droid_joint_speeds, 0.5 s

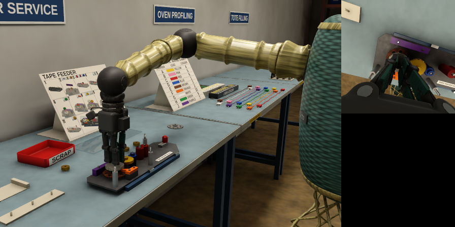R joints 98 30 76 99 95 79 -84, 745 -23 83, 0 0 -100, -46 -89 0, 13. Torso joints 617. Base. Camera 550 985 488, 3 -97 -25, -100 -3 2

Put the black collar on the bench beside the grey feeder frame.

[-0.01, -0.05, 0.04, -0.25, 0.04, 0.06, -0.19, 0.97, 0.000, 0.000, 0.000, 0.000]
